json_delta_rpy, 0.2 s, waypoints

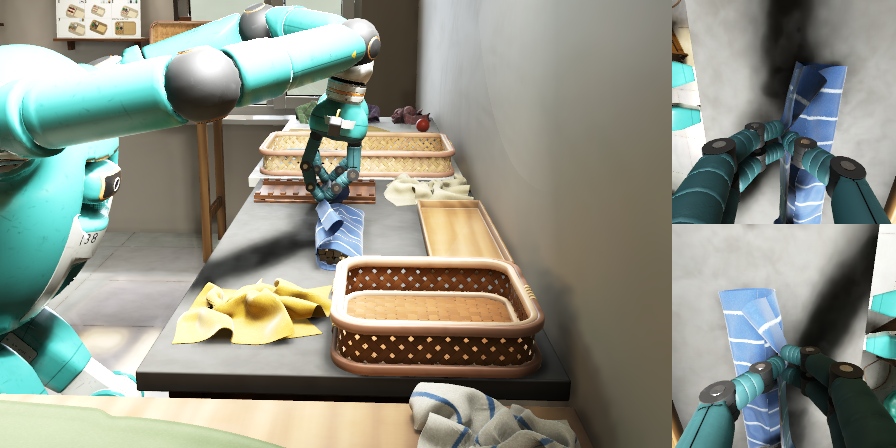R 540 -87 107, -21 0 -98, -98 0 21, 0, tips 0 -8 146, 12 5 147, -12 5 147. L 541 59 105, -20 0 -98, 98 -1 -20, 0, tips 0 7 147, 12 -8 148, -12 -6 147. Base. Camera 609 -1269 391, -4 96 -27, 100 4 0

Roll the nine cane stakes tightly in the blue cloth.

{"right": {"position": {"x": 0.0, "y": -0.4, "z": -0.1}, "thumb": {"thumb_x": 0.0, "thumb_y": 19.7, "thumb_z": -10.5}, "index": {"index_x": 0.0, "index_y": -14.4, "index_z": -7.4}, "middle": {"middle_x": 0.0, "middle_y": -13.8, "middle_z": -7.3}}, "left": {"position": {"x": 0.0, "y": 0.6, "z": -0.3}, "rotation": {"roll": 0.1, "pitch": -0.1, "yaw": 0.0}, "thumb": {"thumb_x": 0.0, "thumb_y": -21.9, "thumb_z": -11.7}, "index": {"index_x": 0.0, "index_y": 15.7, "index_z": -7.4}, "middle": {"middle_x": 0.0, "middle_y": 15.9, "middle_z": -7.8}}, "base": {"forward": 0.0, "left": 0.1, "turn_left": 0.0}}
